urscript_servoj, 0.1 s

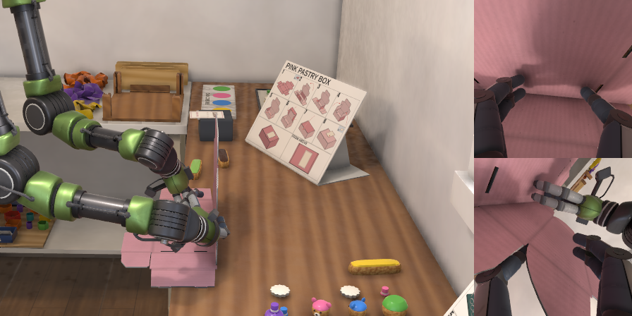R joints 11 4 81 58 -62 -139, 552 -89 968, 12 99 -11, -74 16 66, 58, tips 0 -37 145, 12 38 147, -12 38 147. L joints -34 5 87 -44 -95 -50, 521 45 882, 44 -5 -90, 2 100 -5, 84, tips 0 51 145, 12 -50 146, -12 -49 147. Torso joints 737. Base. Camera 555 -1640 1690, 4 93 -36, 100 -3 3
servoj([0.1923, 0.0704, 1.4118, 1.0098, -1.0780, -2.4185]) # right
rq_move(138) # right
set_thumb([0.000, -0.037, 0.145]) # right
set_index([0.012, 0.038, 0.147]) # right
set_middle([-0.012, 0.038, 0.147]) # right
servoj([-0.6006, 0.0920, 1.5211, -0.7674, -1.6559, -0.8640]) # left
rq_move(86) # left
set_thumb([0.000, 0.051, 0.145]) # left
set_index([0.012, -0.050, 0.146]) # left
set_middle([-0.012, -0.049, 0.147]) # left
set_torso([0.737])
set_base([0.000, 0.000, 0.0000])

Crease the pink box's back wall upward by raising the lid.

servoj([0.1681, 0.2381, 1.1978, 0.9280, -1.1243, -2.3027]) # right
rq_move(136) # right
set_thumb([0.000, -0.038, 0.145]) # right
servoj([-0.5528, 0.2024, 1.3896, -0.6906, -1.7498, -0.9967]) # left
rq_move(83) # left
set_thumb([0.000, 0.051, 0.146]) # left
set_index([0.012, -0.053, 0.147]) # left
set_middle([-0.012, -0.050, 0.147]) # left
set_torso([0.736])
set_base([0.000, 0.000, -0.0003])
